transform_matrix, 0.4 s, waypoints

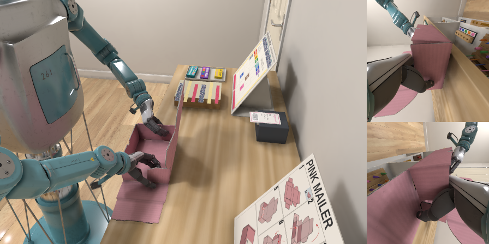R 451 -98 817, 66 7 -75, -7 100 3, 56, tips 14 13 124, 18 83 124, 4 84 125. L 444 115 843, 77 -13 -62, -3 97 -24, 4, tips 14 -39 123, 20 -56 124, 4 -59 124. Base. Camera 647 -760 1489, -12 82 -56, 99 15 1
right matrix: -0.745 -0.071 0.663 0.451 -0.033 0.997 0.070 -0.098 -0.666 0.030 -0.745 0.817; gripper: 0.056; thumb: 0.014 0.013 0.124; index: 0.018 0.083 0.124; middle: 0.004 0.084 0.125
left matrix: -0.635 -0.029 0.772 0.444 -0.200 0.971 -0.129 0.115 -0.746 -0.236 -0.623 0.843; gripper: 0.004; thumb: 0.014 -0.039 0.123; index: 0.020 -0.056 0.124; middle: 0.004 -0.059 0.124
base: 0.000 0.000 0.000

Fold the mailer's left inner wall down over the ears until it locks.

right matrix: -0.751 -0.064 0.657 0.451 -0.044 0.998 0.048 -0.101 -0.659 0.007 -0.752 0.808; gripper: 0.059; thumb: 0.015 0.010 0.124; index: 0.021 0.083 0.125
left matrix: -0.641 -0.029 0.767 0.445 -0.110 0.992 -0.054 0.115 -0.760 -0.119 -0.639 0.840; gripper: 0.000; thumb: 0.020 -0.055 0.116; index: 0.020 -0.049 0.122; middle: 0.005 -0.048 0.119
